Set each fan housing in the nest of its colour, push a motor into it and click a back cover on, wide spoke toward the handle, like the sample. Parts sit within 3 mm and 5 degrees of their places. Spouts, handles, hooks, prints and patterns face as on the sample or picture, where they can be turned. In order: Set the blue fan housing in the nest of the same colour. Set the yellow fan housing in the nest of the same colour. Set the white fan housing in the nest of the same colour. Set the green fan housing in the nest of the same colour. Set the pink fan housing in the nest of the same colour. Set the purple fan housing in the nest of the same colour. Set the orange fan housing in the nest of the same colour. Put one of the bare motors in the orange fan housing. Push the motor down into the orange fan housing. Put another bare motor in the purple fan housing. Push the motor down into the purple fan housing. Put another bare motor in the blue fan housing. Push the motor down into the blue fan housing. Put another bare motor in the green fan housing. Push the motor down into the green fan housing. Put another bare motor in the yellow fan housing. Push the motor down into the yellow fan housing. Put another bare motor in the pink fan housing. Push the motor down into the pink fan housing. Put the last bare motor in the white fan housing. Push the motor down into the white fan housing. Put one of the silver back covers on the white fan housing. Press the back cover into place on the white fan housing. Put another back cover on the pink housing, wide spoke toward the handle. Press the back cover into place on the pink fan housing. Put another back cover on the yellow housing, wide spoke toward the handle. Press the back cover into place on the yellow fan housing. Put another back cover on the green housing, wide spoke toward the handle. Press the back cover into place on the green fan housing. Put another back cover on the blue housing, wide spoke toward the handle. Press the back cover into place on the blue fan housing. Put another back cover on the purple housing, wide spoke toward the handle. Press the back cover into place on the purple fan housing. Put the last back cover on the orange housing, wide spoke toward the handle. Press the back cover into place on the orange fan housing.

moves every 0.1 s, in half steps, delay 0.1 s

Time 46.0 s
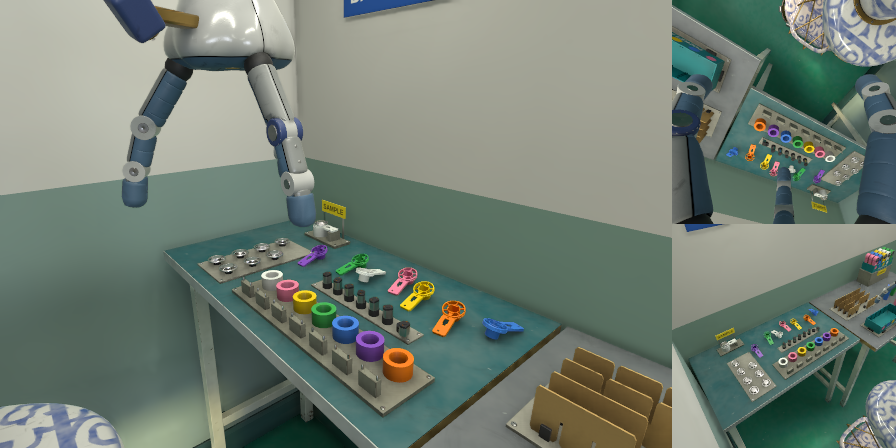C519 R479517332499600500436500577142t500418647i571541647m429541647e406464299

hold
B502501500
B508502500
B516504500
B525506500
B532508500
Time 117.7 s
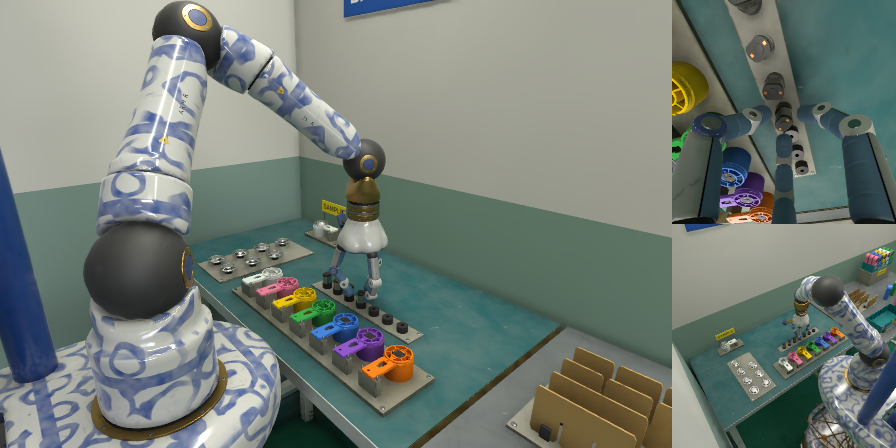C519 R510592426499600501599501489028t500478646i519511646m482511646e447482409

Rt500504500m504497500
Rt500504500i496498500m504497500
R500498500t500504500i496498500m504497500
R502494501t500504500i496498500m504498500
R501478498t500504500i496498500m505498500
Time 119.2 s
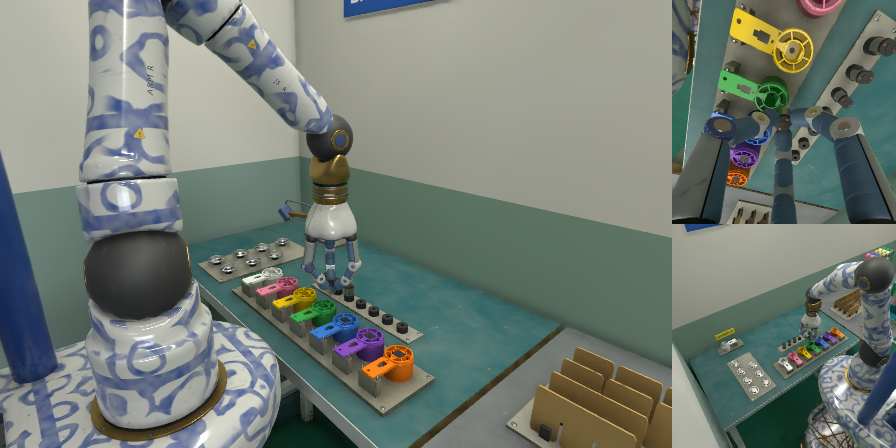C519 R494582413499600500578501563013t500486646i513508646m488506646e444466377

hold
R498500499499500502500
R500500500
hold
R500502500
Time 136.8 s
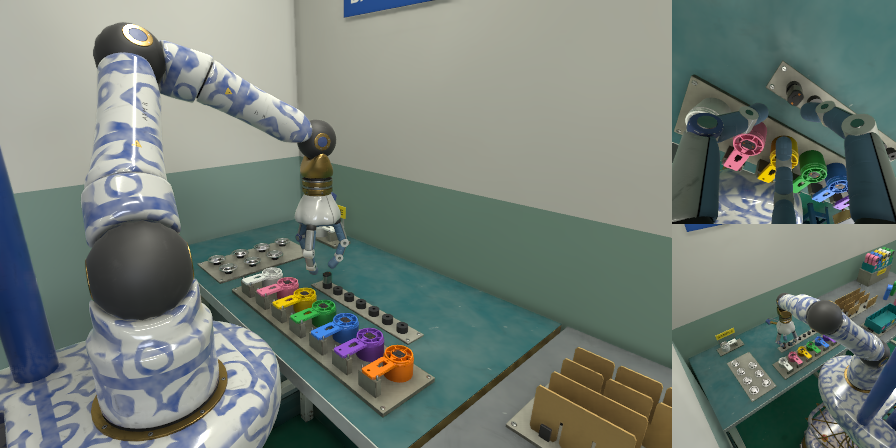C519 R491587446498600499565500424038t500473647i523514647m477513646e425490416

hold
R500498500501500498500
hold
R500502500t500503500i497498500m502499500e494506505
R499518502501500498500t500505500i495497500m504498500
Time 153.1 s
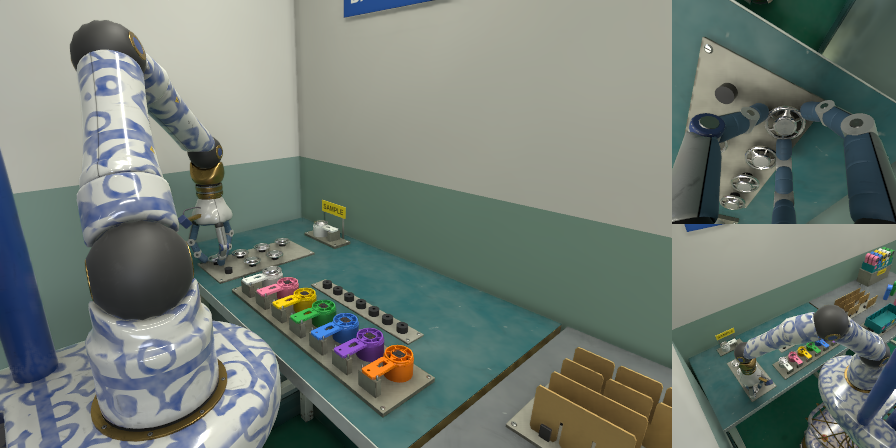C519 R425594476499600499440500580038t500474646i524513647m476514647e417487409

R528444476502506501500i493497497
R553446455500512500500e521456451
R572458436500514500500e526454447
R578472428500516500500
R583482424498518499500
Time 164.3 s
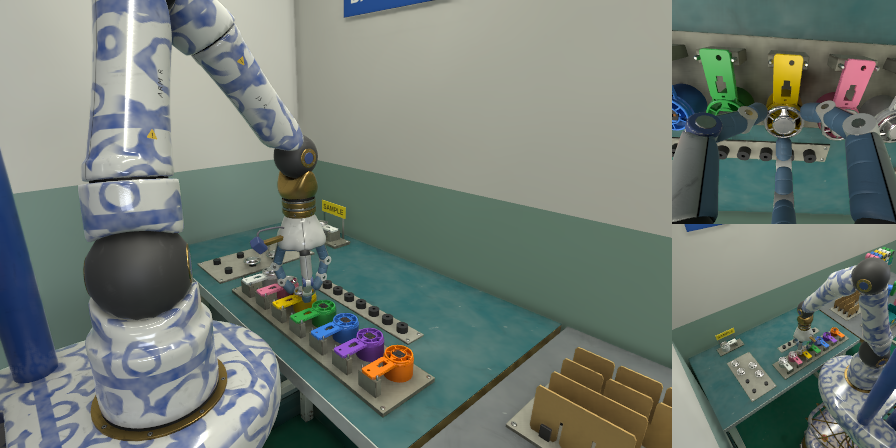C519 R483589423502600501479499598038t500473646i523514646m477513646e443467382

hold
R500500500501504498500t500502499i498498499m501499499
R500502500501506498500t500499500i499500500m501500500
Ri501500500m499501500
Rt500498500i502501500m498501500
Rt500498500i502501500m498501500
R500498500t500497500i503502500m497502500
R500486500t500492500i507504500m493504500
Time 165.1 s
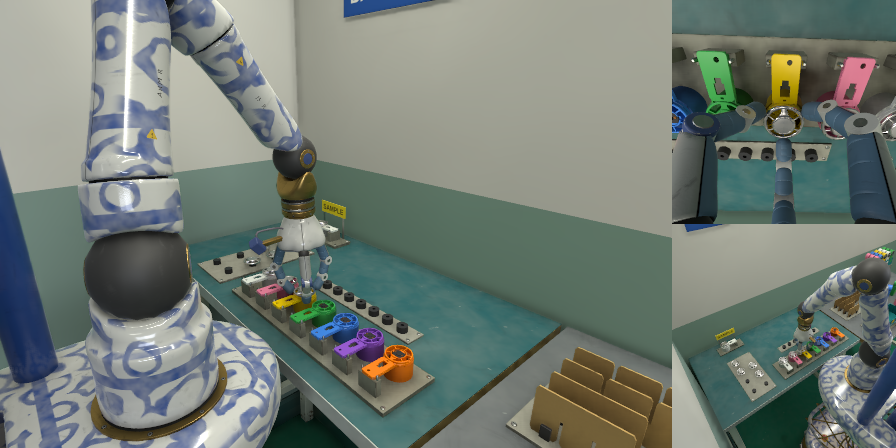C519 R483589423502600502481499598043t500470647i526515647m475514646e442467382

R504476498t500490500i509505500m491505500
R519478494499498502500
R535486489496498505500
R545494486496498505500m498501500
R543500485498496503500
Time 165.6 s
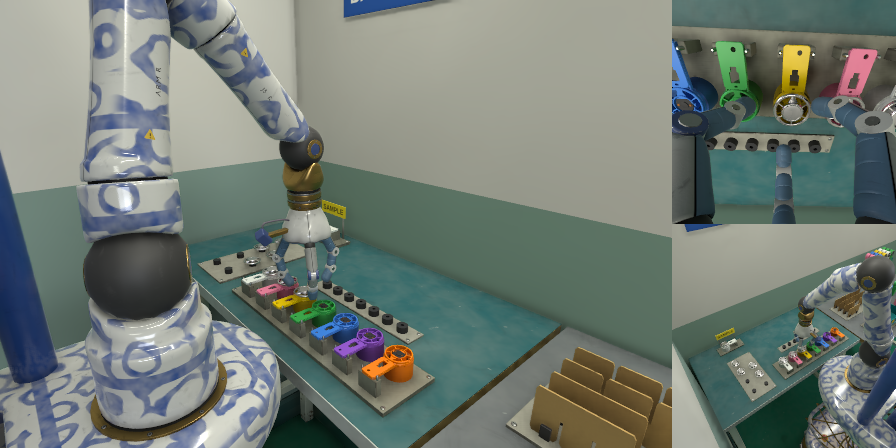C519 R488585422500600501480499598064t500460647i535520647m466520646e445467381

R528502493
R510502497
hold
hold
R500512500
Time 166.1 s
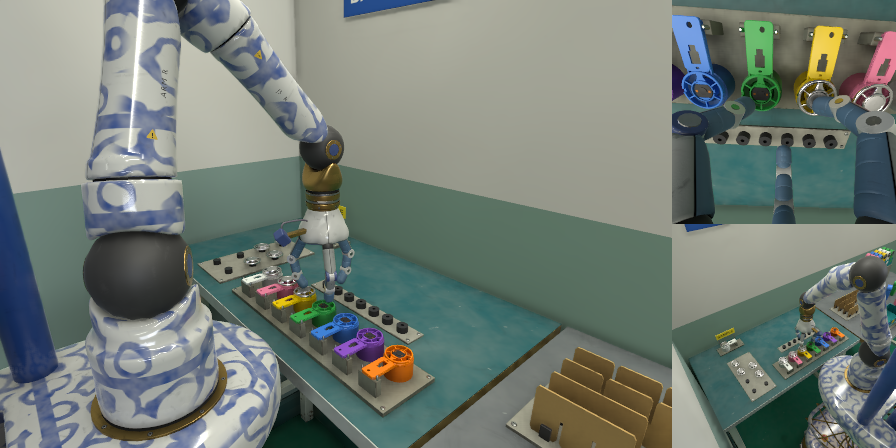C519 R492585420499600500479500598065t500460647i535520647m465520646e446468383

R500524500
R500528500
R503532500498500499500
R503530500i501501504
hold
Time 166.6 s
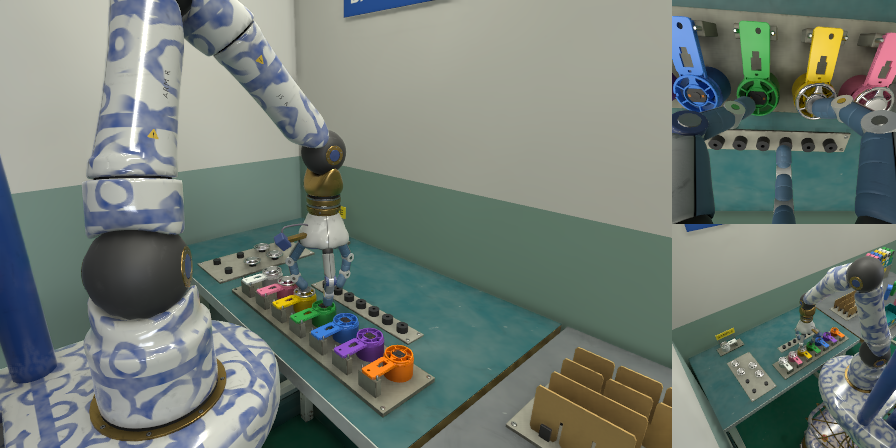C519 R492588421496600501479498598064t500460647i534520642m465520646e447469386

Ri502501507
hold
R503520500i502502508
R503500500i503502508e484500501
R499480504e481494486
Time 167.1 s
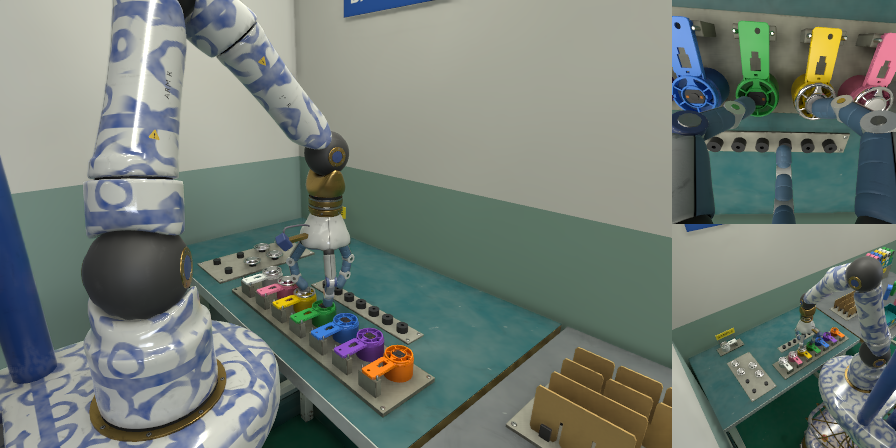C519 R492587420495600501479498598064t500460647i534520645m465520646e447468385

R483480537496490492500i504503505e477500498
R466486570498480493500i501500500e475506521
R455496588500476497500i498499497e474514538
R453500592500474500500i498499496
R453504592500474500500
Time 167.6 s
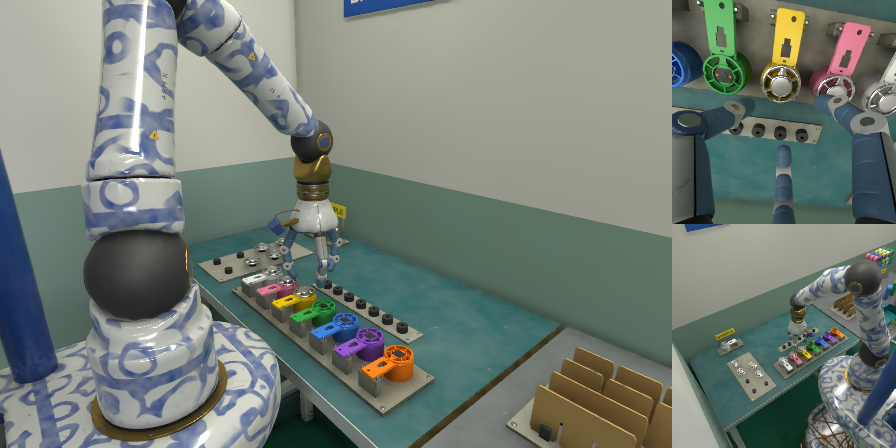C519 R485584435499600499466500594065t500459647i535520649m465520646e441471391

R454504593501474498500i500500499
R454506593503474500500
R454508593502474501500e481532550
R453510594502474501500e480536555
R453512594502474501500e484538553
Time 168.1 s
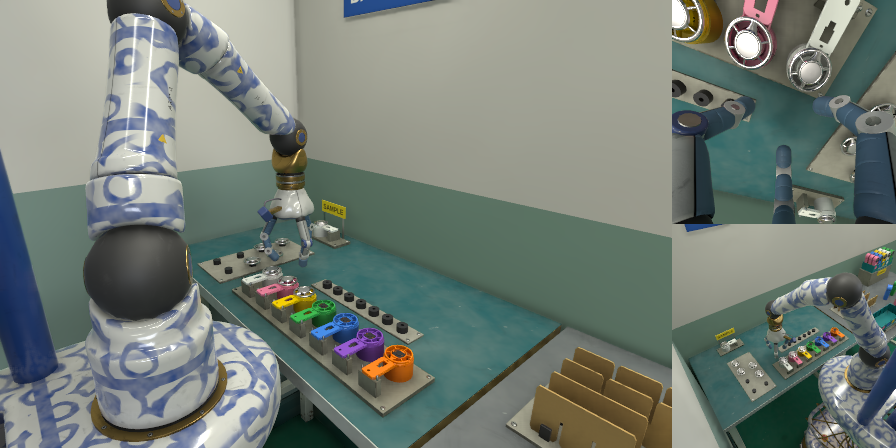C519 R472586459500600498444501583065t500459647i535520647m465520646e436479404

R454514593502474501500e488540551
R457514590502474501500e489542549
R462516576503478500500e491540543
R471518560503484500500e495534534
R485512534503490502500e499520519
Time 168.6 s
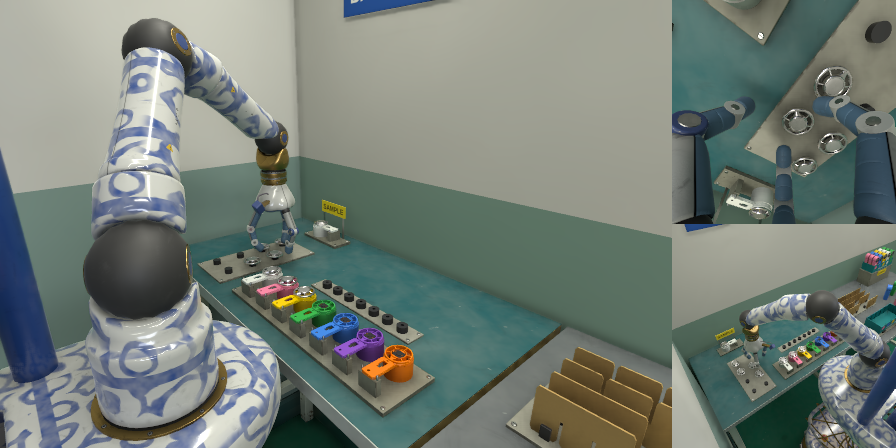C519 R461590481500600498428501569065t500459647i535520647m465520646e433490417

R495504511e501506506
Re501500498
hold
hold
hold
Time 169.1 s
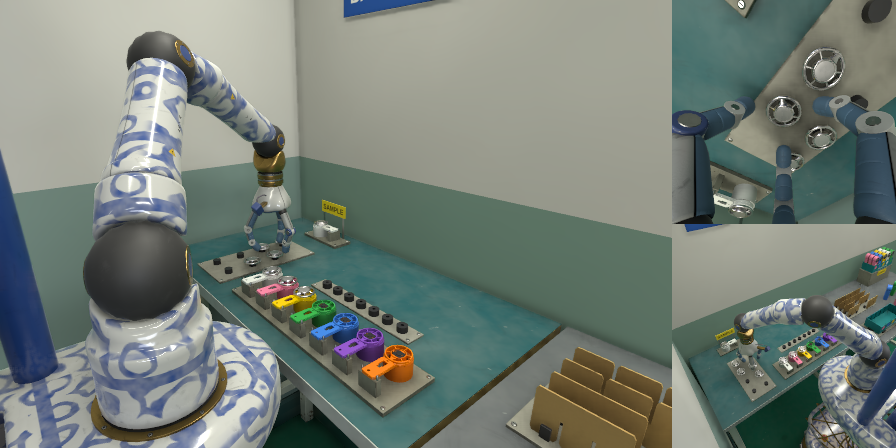C519 R459591484499600500426499567065t500459647i535520647m465520646e433491418

hold
R503498500
hold
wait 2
R498522499500504497500t500505500i495497500m504498500
R498540499500506497500
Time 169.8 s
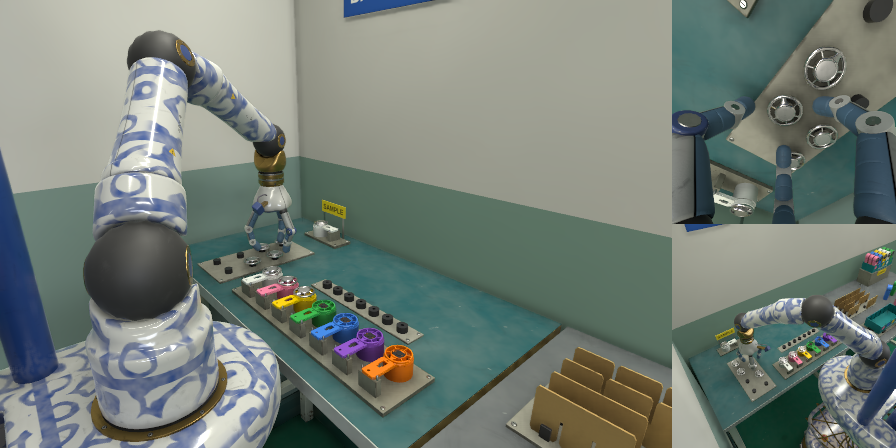C519 R460592484499600500426500568063t500461647i534520647m466519646e433491418

R500534500t500505500i495497500m504498500
R500512500t500505500i495497500m504498500
R500502500t500505500i495497500m504498500
Rt500505500i495497500m504498500
Rt500505500i495497500m504498500
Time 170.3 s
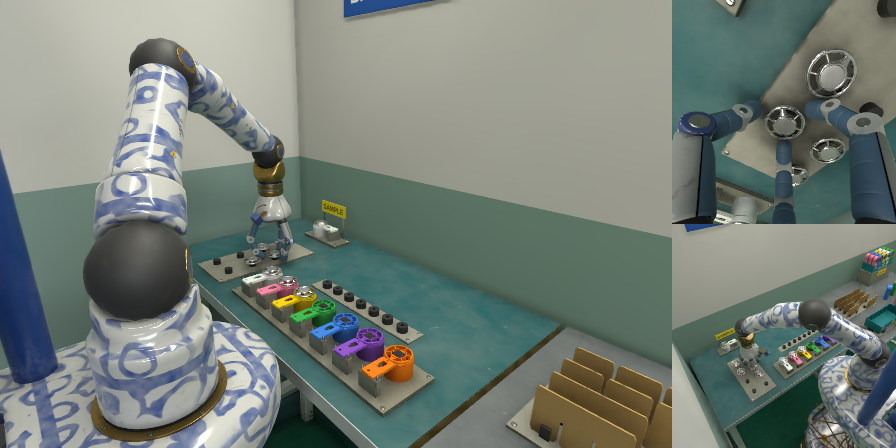C519 R459596484500600499427500569046t500469647i526515647m472516646e432493420

Rt500505500i495497500m504498500
R500498500t500505500i495497500m504498500
R500492500t500505500i499499499m504498500
R501474498t500502499i496498498m503498499
R502456494500502500500t500504498i492495497m507496498
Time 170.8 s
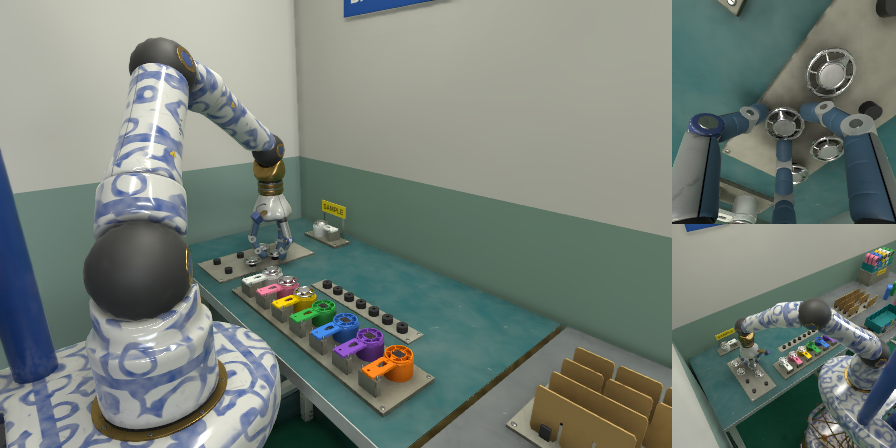C519 R460594484500600500427500569039t500474647i523514647m475515647e432492419

R512448469500510500500i492495497m506496497
R524450443500518500500
R535460422500524500500
R540470412499528502500t500505498i493497498e507452443
R539480407499528502500e506458445
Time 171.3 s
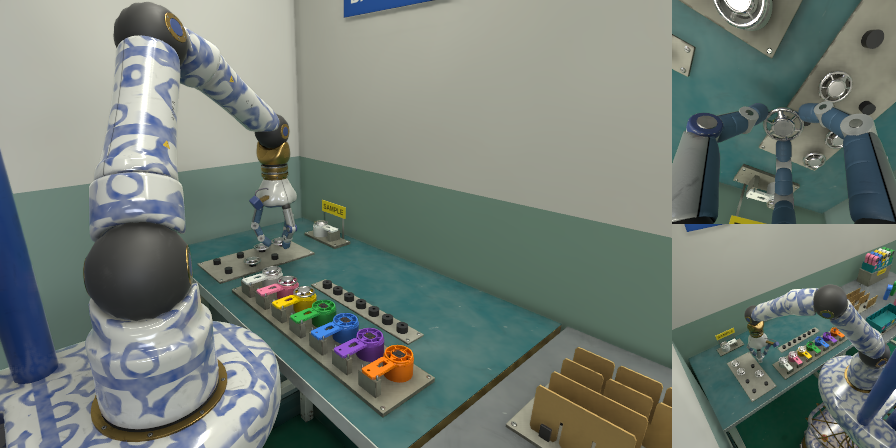C519 R466583469499600500440499580038t500474646i522513647m475514646e434480406

R540486405497528500500
R541490404498530499500
R543492405498530499500
R543494405497530500500
R544496403497530500500
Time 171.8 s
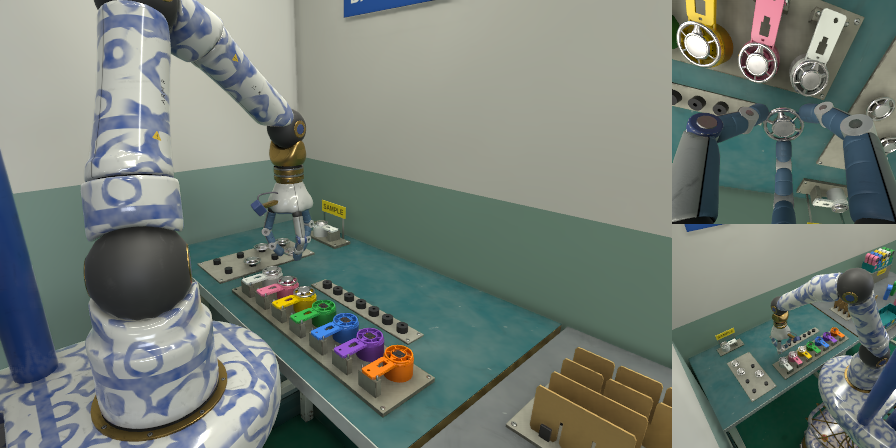C519 R477580444499600500463499593038t500474646i522513647m475514646e439471390

R544498403498530499500
R543500405498530499500e519480447
R543504405497530500500e519484450
R540508408498530499500e520488453
R535512419498524499500
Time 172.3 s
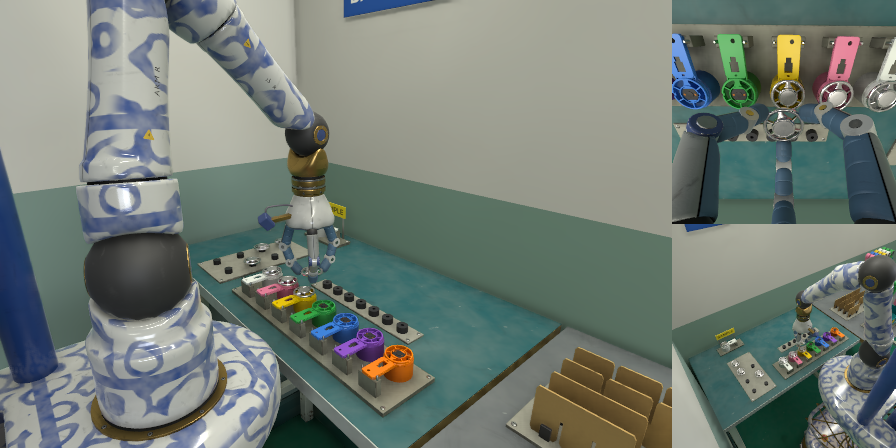C519 R488581420499600501489499599038t500474646i522513647m475514646e445466375

R527516440498518499500
R516512467498510499500i494495497m507497498
hold
hold
hold
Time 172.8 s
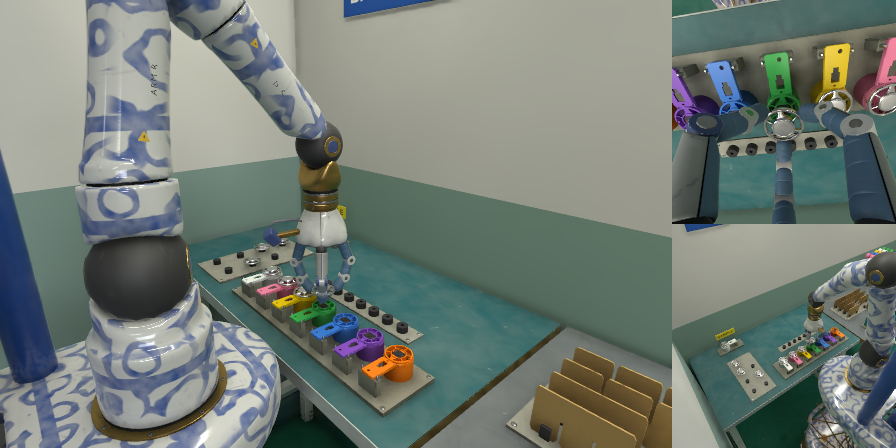C519 R492583411500600500497500600038t500474646i522512647m475514646e447465373

hold
R500514500497508500500
R498526499497514500500
R499528502498512499500
R500522500
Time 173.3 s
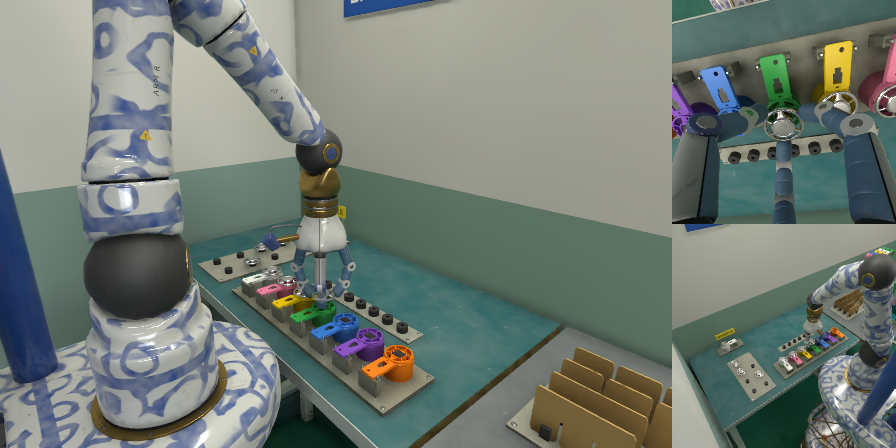C519 R492587412500600499504501600038t500474646i522512647m475514646e445467379

R501516498
R500508500i493497498
R498504499
hold
R500500500
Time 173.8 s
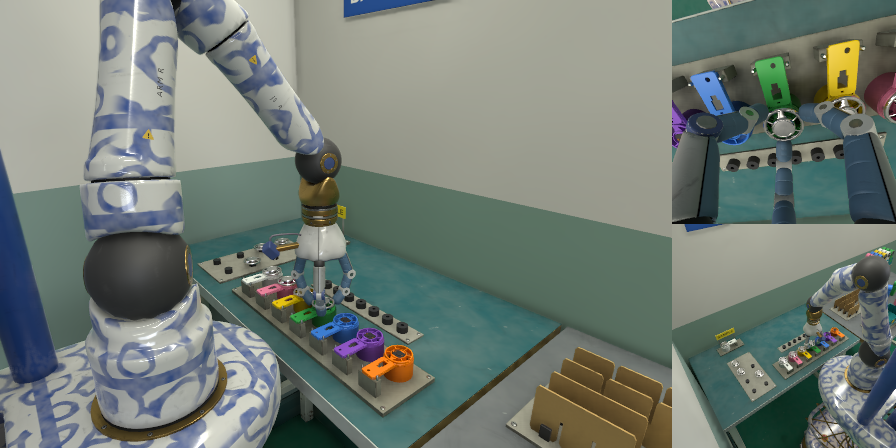C519 R492590412500600499504501600038t500474646i522513647m475514646e446467382

hold
Rt500503499i495497498m504497499
R500500500t500501500i498499500m501499500
R500502500t500499500i501500500m500501500
Rt500499500i501501500m499501500
Rt500498500i502501500m499501500
R500500500500498500500t500498500i502501500m498501500
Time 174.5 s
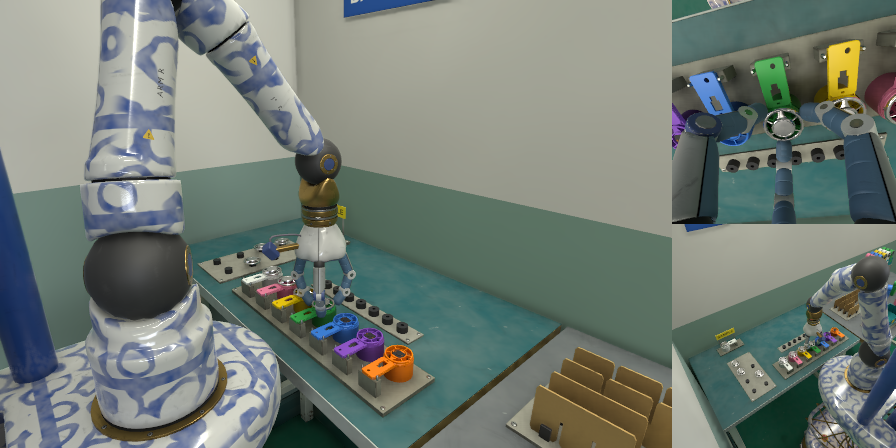C519 R492590412500600499505501600041t500472646i523514647m474515647e446467382

R500496500t500494500i506504500m495503500
R500486500t500489500i511506500m490505500
R504476498m493504500
R519476491500494500500t500494500
R536484484502488501500
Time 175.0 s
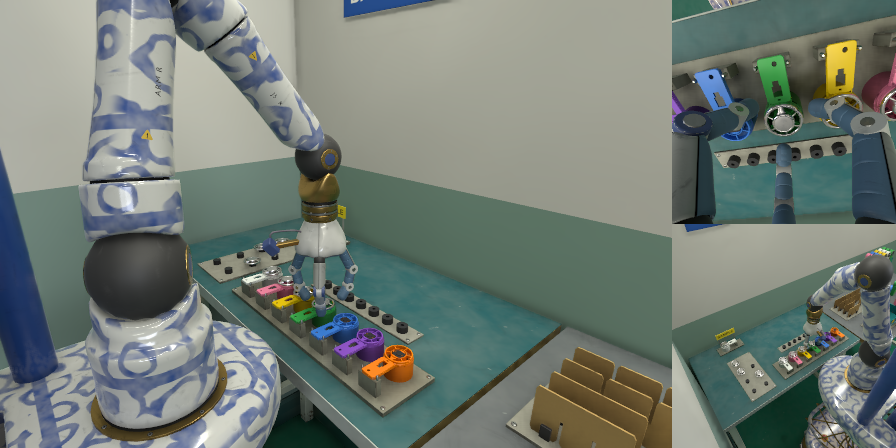C519 R492587411500600499503501600062t500461647i534519647m466520647e446466378

R544494480500486503500
R543502479500486503500
R527514487
R511524495
R501528498
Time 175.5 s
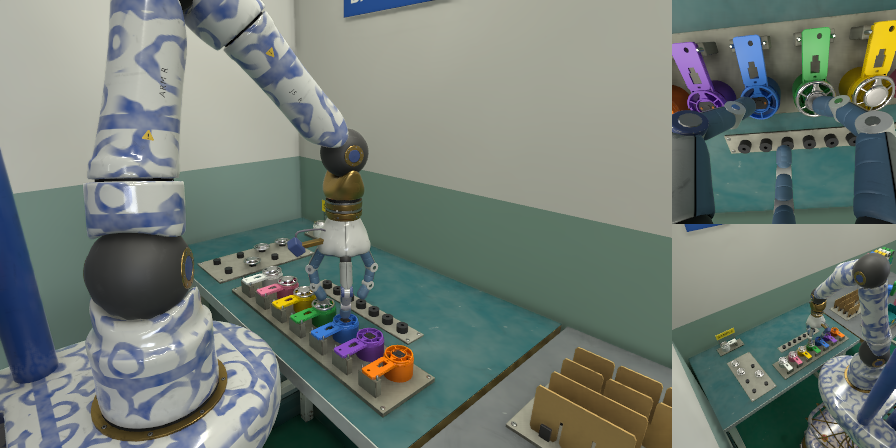C519 R501586407498600500493500600065t500460647i536520646m465520647e450468382

R501532498i499500501
R501530498i499500503
hold
Ri499499506
hold
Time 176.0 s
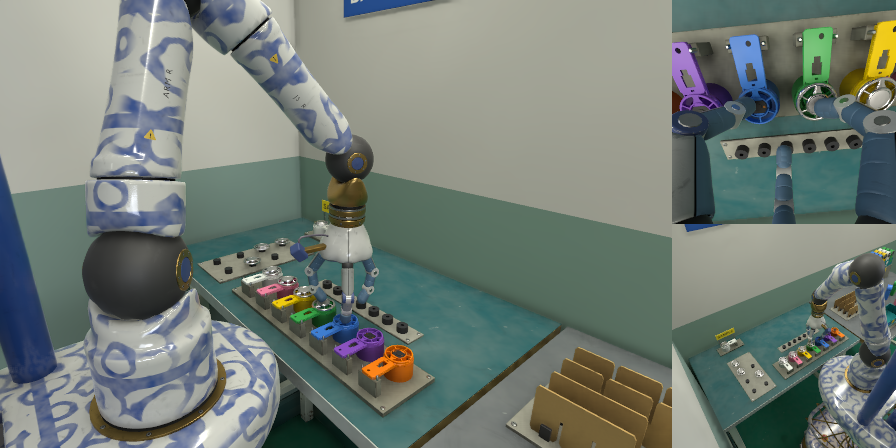C519 R501588408495600502493498600065t500460647i535521642m465520647e452468383

R503520500i499499507
R503498500e482500501
R498478506494502491500i499499507
R476480542494514491500
R456488577496528495500i499500499
